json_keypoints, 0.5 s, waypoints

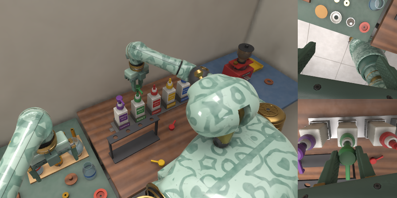R 627 -137 231, 0 0 -100, 9 -100 0, 30. L 388 339 328, 0 0 -100, -1 -100 0, 110. Base. Camera -65 345 993, 55 -44 -71, -61 -79 2
{"right": {"points": [626.3, -137.5, 350.8, 624.5, -112.5, 230.8, 628.9, -162.3, 230.8]}, "left": {"points": [388.7, 339.8, 448.4, 387.8, 274.3, 328.6, 388.8, 404.3, 328.2]}, "base": [0.0, 0.0, 0.000]}

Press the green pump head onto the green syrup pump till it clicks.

{"right": {"points": [623.7, -137.4, 324.9, 622.2, -116.4, 205.0, 625.8, -157.9, 204.9]}, "left": {"points": [388.4, 339.3, 448.9, 388.3, 274.4, 328.9, 388.3, 404.4, 328.9]}, "base": [0.4, 0.1, 0.000]}
